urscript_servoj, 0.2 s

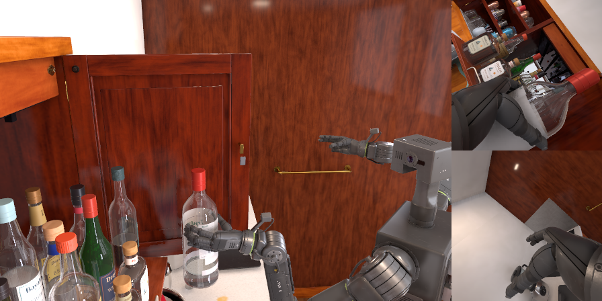R joints 3 114 38 140 -132 46 -1, 438 -167 1513, 62 78 6, 78 -62 -3, 81, tips 13 -11 103, 20 89 104, 5 90 105, -9 34 56, -18 32 51. L joints 36 12 29 133 -9 -65 95, 473 467 1428, 95 5 31, 5 -100 0, 81, tips 11 12 102, 17 -89 104, 3 -89 105, -11 -88 102, -24 -94 82. Torso joints 848. Camera -124 1041 1888, 63 -71 -31, -75 -67 0
servoj([0.0499, 1.9918, 0.6699, 2.4436, -2.2997, 0.7947, -0.0173]) # right
rq_move(0) # right
set_thumb([0.013, -0.011, 0.103]) # right
set_index([0.020, 0.089, 0.104]) # right
set_middle([0.005, 0.090, 0.105]) # right
set_ring([-0.009, 0.034, 0.056]) # right
set_little([-0.018, 0.032, 0.051]) # right
servoj([0.6316, 0.2167, 0.5071, 2.3295, -0.1648, -1.1343, 1.6572]) # left
rq_move(0) # left
set_thumb([0.011, 0.012, 0.102]) # left
set_index([0.017, -0.089, 0.104]) # left
set_middle([0.003, -0.089, 0.105]) # left
set_ring([-0.011, -0.088, 0.102]) # left
set_little([-0.024, -0.094, 0.082]) # left
set_torso([0.848])

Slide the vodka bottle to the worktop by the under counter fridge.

servoj([0.0542, 1.9857, 0.6679, 2.4477, -2.2992, 0.7973, -0.0204]) # right
set_thumb([0.013, -0.010, 0.103]) # right
set_little([-0.018, 0.033, 0.051]) # right
servoj([0.3226, 0.2000, 0.5610, 2.4203, 0.0583, -0.9745, 1.7377]) # left
rq_move(21) # left
set_thumb([0.015, -0.026, 0.105]) # left
set_index([0.018, -0.068, 0.107]) # left
set_middle([0.003, -0.079, 0.106]) # left
set_ring([-0.010, -0.080, 0.104]) # left
set_little([-0.025, -0.092, 0.083]) # left
